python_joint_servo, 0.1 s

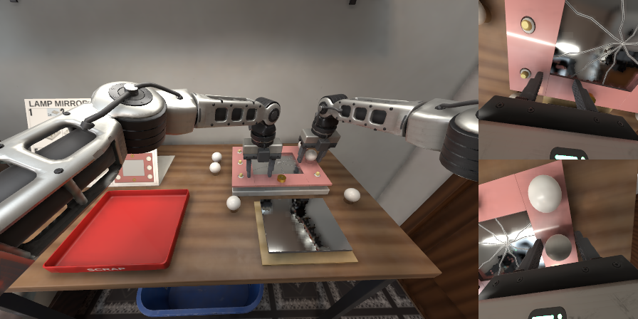R joints 99 19 -116 45 -70 72 15, 637 -204 833, 16 2 -99, 13 -99 0, 62. L joints 101 -3 -113 52 113 -79 58, 537 -17 832, 1 0 -100, 13 -99 0, 58. Torso joints 287. Base. Head 6 36. Camera 124 9 1177, 81 8 -58, 10 -100 0
right.servo_j([1.727, 0.326, -2.018, 0.782, -1.221, 1.250, 0.270])
right.gripper.move(0.062)
left.servo_j([1.754, -0.049, -1.970, 0.904, 1.973, -1.374, 1.010])
left.gripper.move(0.058)
torso.move(0.287)
base.move(0.000, 0.000, 0.000)
head.move(0.100, 0.620)

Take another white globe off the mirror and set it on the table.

right.servo_j([1.731, 0.316, -2.015, 0.760, -1.219, 1.267, 0.261])
left.servo_j([1.733, -0.051, -1.980, 0.902, 1.966, -1.356, 1.007])
torso.move(0.285)
